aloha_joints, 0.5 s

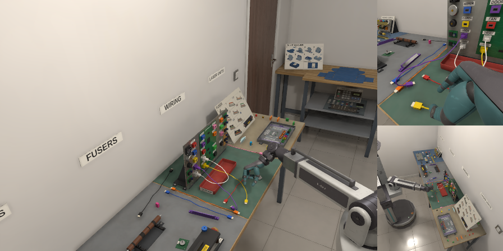R joints 42 87 69 52 -83 -34, 565 -225 931, -1 64 -77, 100 2 0, 11, tips 15 26 122, 15 69 123, 6 36 86, -8 31 78, -19 32 71. Torso joints 601. Base. Camera 373 1015 1964, 34 -81 -47, -93 -35 -6
[0.733, 1.523, 0.069, 0.910, -1.452, -0.592, 0.12, 0.015, 0.026, 0.122, 0.015, 0.069, 0.123, 0.006, 0.036, 0.086, -0.008, 0.031, 0.078, -0.019, 0.032, 0.071, 0.601, 0.000, 0.000, 0.000]

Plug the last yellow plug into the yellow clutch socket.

[0.710, 1.497, 0.062, 0.917, -1.434, -0.613, 0.12, 0.015, 0.026, 0.121, 0.015, 0.069, 0.123, 0.006, 0.036, 0.087, -0.008, 0.031, 0.078, -0.018, 0.032, 0.071, 0.601, 0.000, 0.000, 0.000]
